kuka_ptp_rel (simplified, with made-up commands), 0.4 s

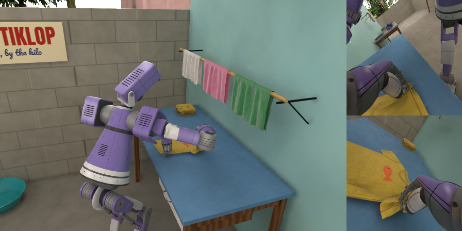R joints 75 83 -66 114 65 -38 19, 470 -335 836, 0 -1 -100, 95 33 0, 0, tips 16 46 121, 25 55 125, 3 55 124, -12 52 122. L joints 93 10 -85 98 90 -67 -47, 323 -142 828, 0 0 -100, 62 78 0, 0, tips 16 -45 122, 21 -58 125, 4 -55 124, -12 -53 122. Torso joints 390. Base. Camera -1021 -858 1804, 82 40 -42, 45 -89 3

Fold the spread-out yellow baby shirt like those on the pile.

R: PTP_REL {A1 3.71, A2 -0.81, A3 3.48, A4 1.43, A5 4.20, A6 -7.14, A7 -1.33}
R: SET_index({index_x -0.8, index_y 0.8, index_z 0.9})
R: SET_middle({middle_x -0.2, middle_y -1.0, middle_z -0.4})
L: PTP_REL {A1 2.24, A2 0.12, A3 1.83, A4 1.83, A5 1.53, A6 -2.17, A7 2.33}
